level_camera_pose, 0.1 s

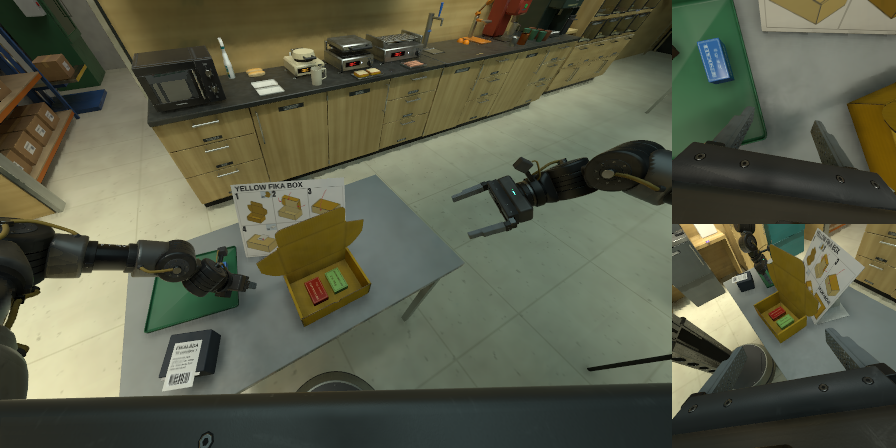R 329 426 382, -83 56 1, -1 -4 100, 110. L -323 718 328, 4 94 34, 99 0 -13, 80. Base. Camera 807, 0 77 64, 100 0 0
R582607346417556501499496600110 L419679332504594534599500487080 B500500500

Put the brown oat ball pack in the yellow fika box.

L406679338509594533597500474080
